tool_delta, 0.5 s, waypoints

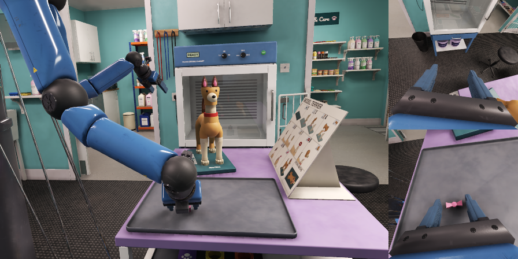R -45 365 683, -2 69 72, 100 0 3, 56. L -185 89 1369, 36 65 67, 88 0 -47, 73. Base. Camera 393, -1 22 98, 100 4 0

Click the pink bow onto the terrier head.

R499500503500500500460 L500500500 B500500500
